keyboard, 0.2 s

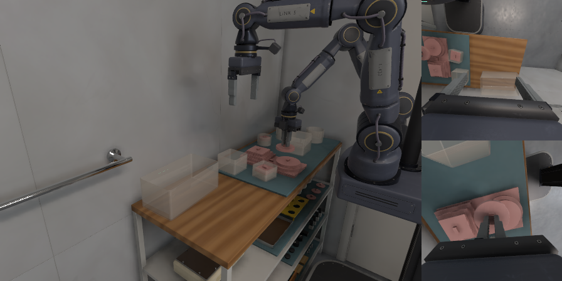R 347 418 1125, 0 100 0, 65 0 -76, 11. L 102 147 792, 0 100 0, -63 0 -78, 110. Base. Camera 534, 0 34 94, 100 0 0

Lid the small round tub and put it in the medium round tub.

R> a4 r2 w36 e8 x11
